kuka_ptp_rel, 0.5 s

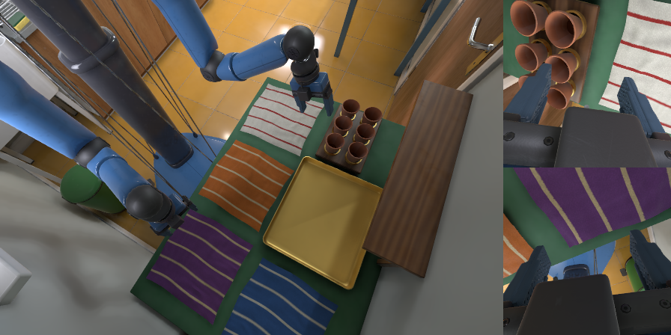R joints -7 2 113 0 -115 7, 428 -170 81, 0 0 -100, 0 -100 0, 94. L joints 19 10 117 2 -106 -93, 516 358 173, 36 9 -93, -90 -24 -37, 79. Torso joints 681. Base. Camera 715 -69 796, -31 22 -92, 72 69 -8

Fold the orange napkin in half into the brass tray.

L: PTP_REL {A1 -4.21, A2 1.75, A3 -2.41, A4 -0.07, A5 0.77, A6 -0.72}
SET_base({forward 8.3, left -16.0, turn_left 4.91})
